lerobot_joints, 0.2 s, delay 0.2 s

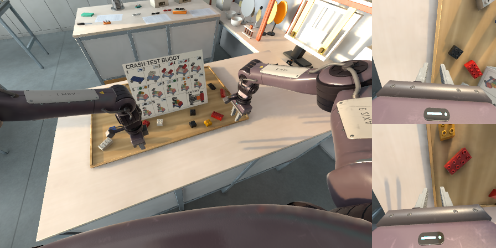R joints 90 36 -123 59 -60 17 15, 589 -344 66, 0 0 -100, 98 21 0, 30. L joints 95 28 -121 92 -61 3 76, 487 142 78, 0 1 -100, 98 21 0, 30. Torso joints 887. Base. Head -8 54. Camera 131 -12 689, 58 -8 -81, -14 -99 0
{"right_j1.pos": 90.1, "right_j2.pos": 35.7, "right_j3.pos": -123.2, "right_j4.pos": 58.6, "right_j5.pos": -60.5, "right_j6.pos": 16.7, "right_j7.pos": 15.4, "right_grip.pos": 28, "left_j1.pos": 95.1, "left_j2.pos": 28.0, "left_j3.pos": -121.5, "left_j4.pos": 92.3, "left_j5.pos": -61.0, "left_j6.pos": 3.2, "left_j7.pos": 75.8, "left_grip.pos": 28, "t1.pos": 887.3, "forward.pos": 0.0, "left.pos": 0.0, "turn_left.pos": 0.0, "pan.pos": -8.2, "tilt.pos": 53.8}

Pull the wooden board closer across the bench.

{"right_j1.pos": 89.7, "right_j2.pos": 35.3, "right_j3.pos": -123.3, "right_j4.pos": 57.9, "right_j5.pos": -60.1, "right_j6.pos": 16.7, "right_j7.pos": 15.4, "right_grip.pos": 28, "left_j1.pos": 92.6, "left_j2.pos": 24.9, "left_j3.pos": -121.0, "left_j4.pos": 88.9, "left_j5.pos": -59.7, "left_j6.pos": 2.6, "left_j7.pos": 75.9, "left_grip.pos": 28, "t1.pos": 887.3, "forward.pos": 0.0, "left.pos": 0.1, "turn_left.pos": 0.0, "pan.pos": -8.1, "tilt.pos": 53.7}
